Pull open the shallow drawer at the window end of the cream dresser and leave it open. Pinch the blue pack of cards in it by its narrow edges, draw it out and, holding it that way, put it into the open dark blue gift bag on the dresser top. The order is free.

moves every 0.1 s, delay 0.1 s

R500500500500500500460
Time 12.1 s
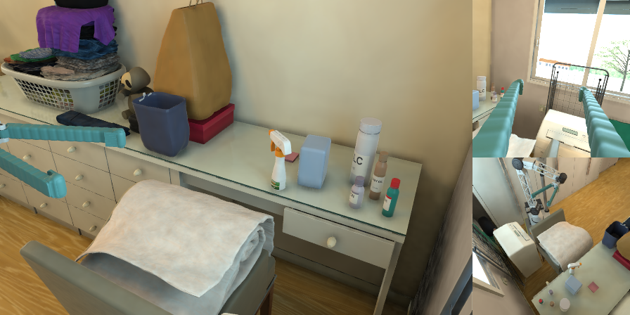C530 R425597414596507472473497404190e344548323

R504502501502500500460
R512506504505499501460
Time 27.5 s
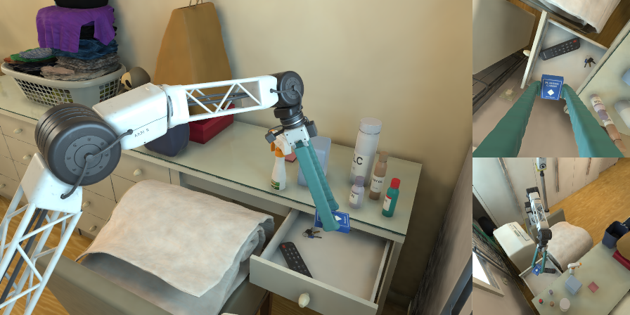C530 R563670467539592491514503599071e419576398

R451465531501486503500
R449469531501486503500
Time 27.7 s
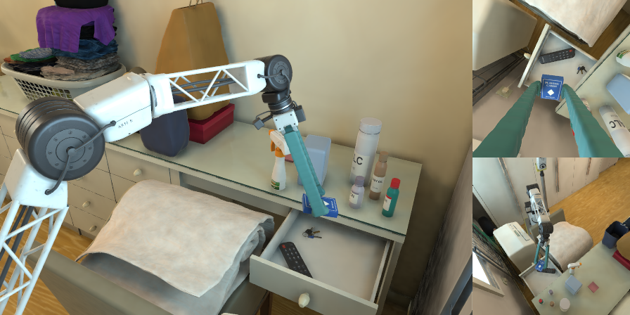C530 R555664472539592495506503600071e412572397

R448473533501485503500
R447476534501485503500
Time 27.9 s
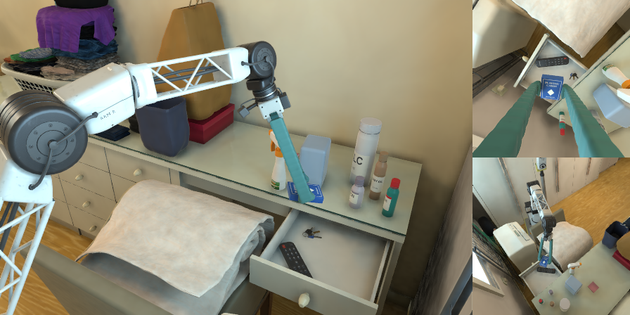C530 R544657479538593499495503600071e405569396

R446478535502485503500
R445481535502485503500
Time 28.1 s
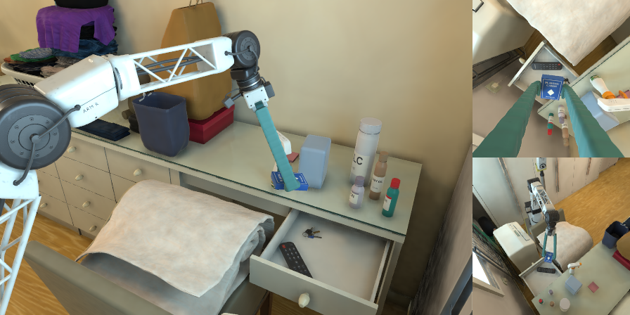C530 R532652487537593503484503599071e399566395

R445483535502485502500
R444485536502485502500
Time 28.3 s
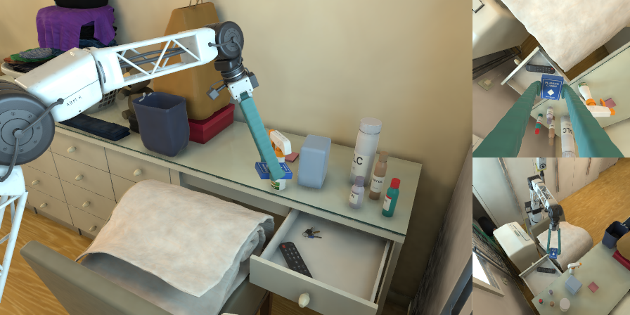C530 R521648494535593508473502596071e393563394

R444484536502484502500
R445485536502484502500
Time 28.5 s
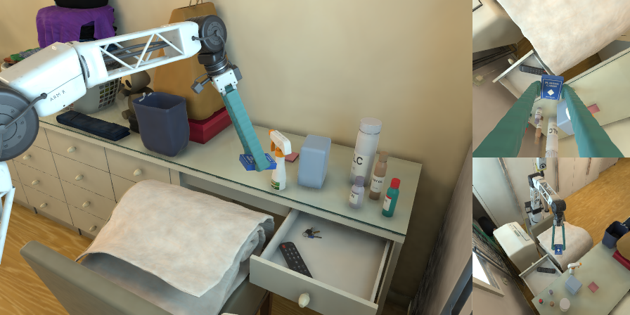C530 R509644502534593513463501593071e387561393

R445485536503485501500
R444486536503485501500
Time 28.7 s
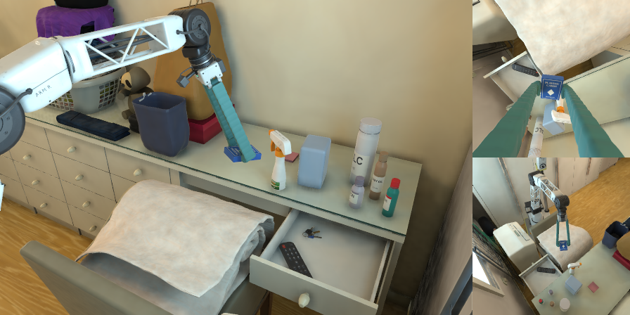C530 R494640512532593519450500587071e382560392

R444485536503485500500
R445486536503484500500
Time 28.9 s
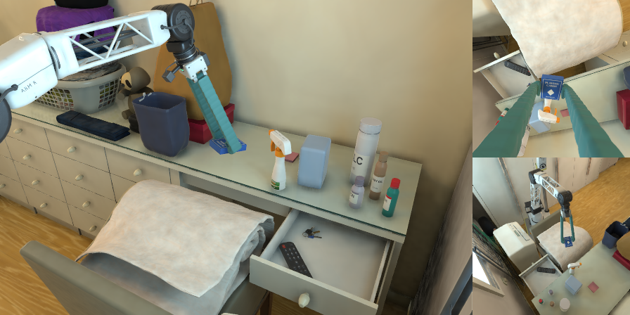C530 R485638518531592522443499582071e377558390

R445486537503484500500
R446486539503485500500
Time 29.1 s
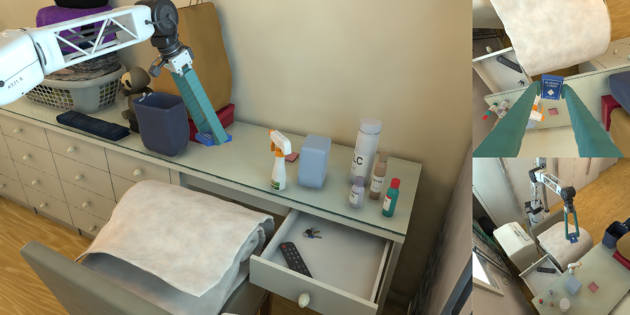C530 R470634528529592528432499573071e373557390

R448487542503485499500
R450490545503485498500
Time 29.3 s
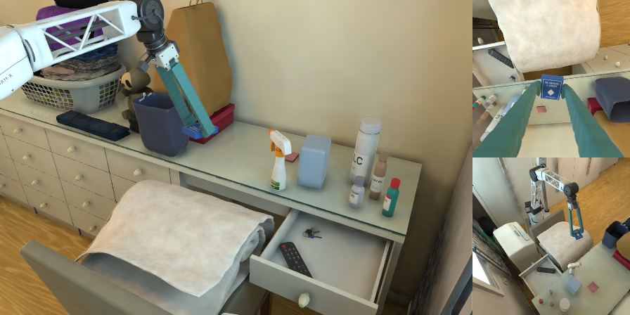C530 R461632534528591531426499568071e369557391

R452491548504485498500
R455491550504486499500
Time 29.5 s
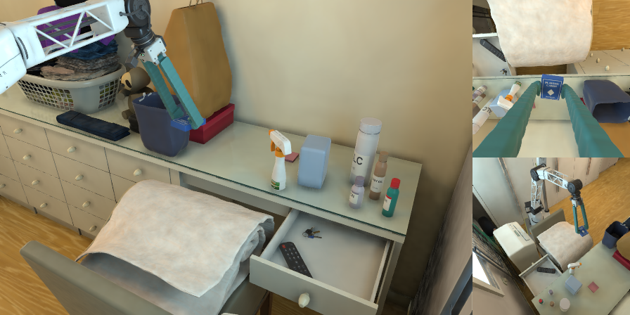C530 R448629547526590536418501557071e367558394

R459493553504491499500
R462495557504496500500
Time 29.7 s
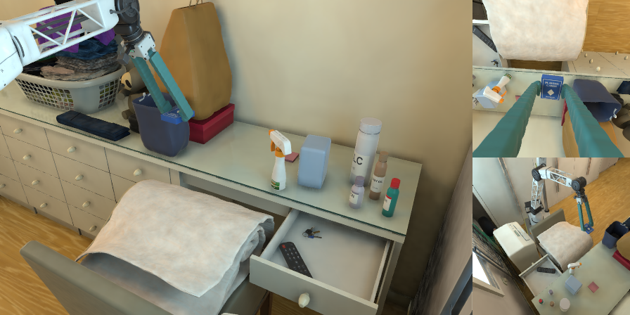C530 R439627558524589540414501551071e366559399

R465498560504499500500
R469499561504499499500
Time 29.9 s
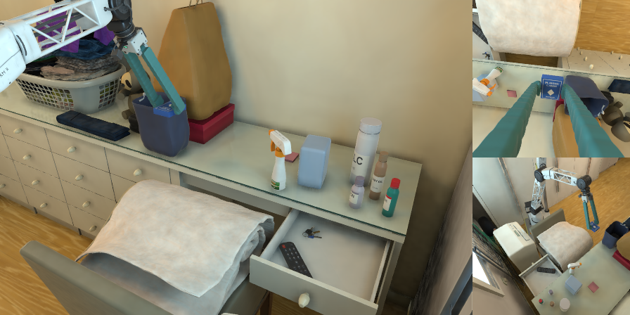C530 R433626567524588541414500551071e365563409

R474500563
R479501564504500499500
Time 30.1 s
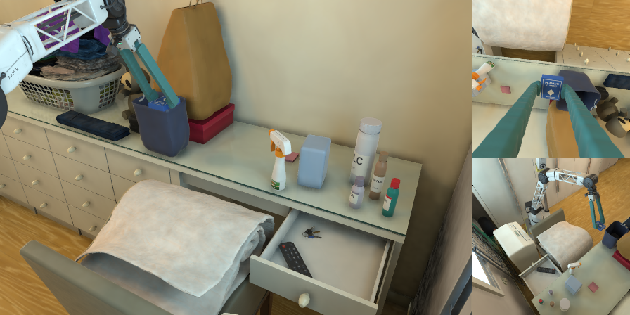C530 R427626580525587542414501550071e365568420

R482504563
R483503561504499499500
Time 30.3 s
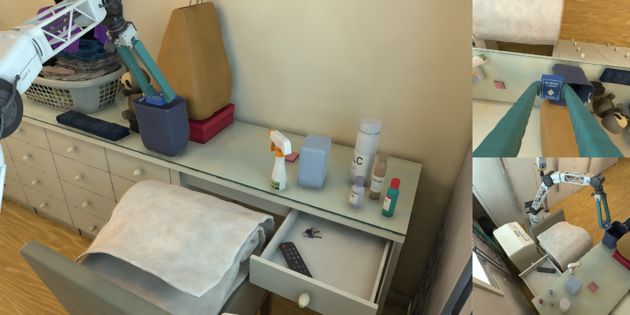C530 R422627594525587543414500551071e365576434

R486503555504499499500
R488502547
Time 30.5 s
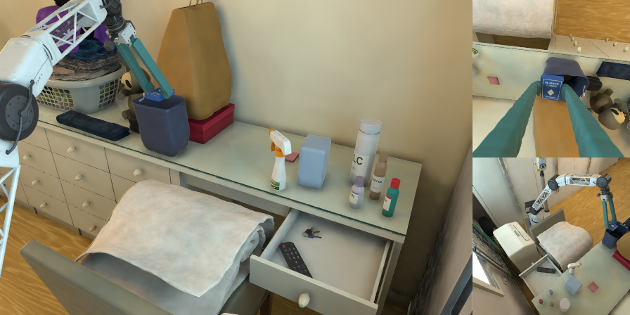C530 R418628610526586544413500550071e365585446

R492501535503500499500
R494502524
